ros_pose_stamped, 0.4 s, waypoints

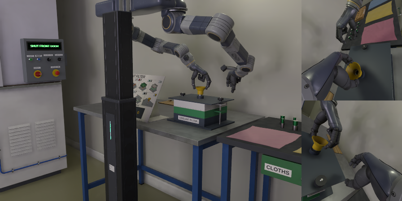R 408 -339 1071, 28 32 -91, 60 68 42, 45, tips 14 16 124, 24 77 125, 6 76 125, -10 40 66, -22 39 60. L 332 -185 1068, -2 0 -100, -65 76 1, 51, tips 15 -14 124, 24 -81 125, 6 -80 125, -10 -43 56, -22 -42 51. Base. Camera -952 -1175 1270, 66 73 -17, 74 -67 -1
right_pose: {position: {x: 0.4077, y: -0.3389, z: 1.0709}, orientation: {x: 0.344, y: 0.914, z: 0.202, w: 0.078}}
right_gripper: {position: 0.0450}
right_thumb: {thumb_x: 0.0145, thumb_y: 0.0165, thumb_z: 0.1245}
right_index: {index_x: 0.0242, index_y: 0.0766, index_z: 0.1254}
right_middle: {middle_x: 0.0059, middle_y: 0.0764, middle_z: 0.1251}
right_ring: {ring_x: -0.0099, ring_y: 0.0400, ring_z: 0.0659}
right_little: {little_x: -0.0216, little_y: 0.0386, little_z: 0.0597}
left_pose: {position: {x: 0.3322, y: -0.1847, z: 1.0675}, orientation: {x: 0.347, y: -0.938, z: -0.005, w: 0.007}}
left_gripper: {position: 0.0511}
left_thumb: {thumb_x: 0.0150, thumb_y: -0.0140, thumb_z: 0.1240}
left_index: {index_x: 0.0239, index_y: -0.0806, index_z: 0.1252}
left_middle: {middle_x: 0.0063, middle_y: -0.0795, middle_z: 0.1251}
left_ring: {ring_x: -0.0104, ring_y: -0.0434, ring_z: 0.0556}
left_little: {little_x: -0.0221, little_y: -0.0419, little_z: 0.0507}
base: {forward: 0.0000, left: 0.0000, turn_left: 0.000}

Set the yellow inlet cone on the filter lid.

right_pose: {position: {x: 0.4076, y: -0.3390, z: 1.0709}, orientation: {x: 0.344, y: 0.914, z: 0.202, w: 0.078}}
right_gripper: {position: 0.0454}
right_thumb: {thumb_x: 0.0141, thumb_y: 0.0158, thumb_z: 0.1240}
right_index: {index_x: 0.0242, index_y: 0.0765, index_z: 0.1254}
right_middle: {middle_x: 0.0060, middle_y: 0.0763, middle_z: 0.1251}
right_ring: {ring_x: -0.0100, ring_y: 0.0407, ring_z: 0.0653}
right_little: {little_x: -0.0212, little_y: 0.0391, little_z: 0.0593}
left_pose: {position: {x: 0.3318, y: -0.1847, z: 1.0651}, orientation: {x: 0.346, y: -0.938, z: -0.005, w: 0.007}}
left_gripper: {position: 0.0361}
left_thumb: {thumb_x: 0.0170, thumb_y: -0.0360, thumb_z: 0.1202}
left_index: {index_x: 0.0228, index_y: -0.0685, index_z: 0.1240}
left_middle: {middle_x: 0.0060, middle_y: -0.0686, middle_z: 0.1229}
left_ring: {ring_x: -0.0106, ring_y: -0.0436, ring_z: 0.0553}
left_little: {little_x: -0.0214, little_y: -0.0412, little_z: 0.0505}
